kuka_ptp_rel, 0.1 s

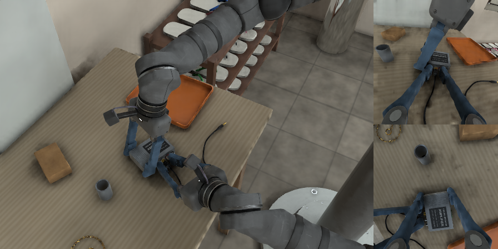R joints 69 1 -73 46 -141 81 -17, 710 31 22, 24 19 -95, 60 -80 -1, 64. L joints 23 23 -30 88 -126 49 -53, 640 50 23, 54 -72 -43, -80 -60 0, 20. Camera 623 516 764, -4 -62 -78, -100 6 0

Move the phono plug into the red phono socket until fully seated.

R: GRIP(54.2)
L: PTP_REL {A1 0.01, A2 -0.03, A3 -0.02, A4 -0.07, A5 0.03, A6 -0.04, A7 -0.05}
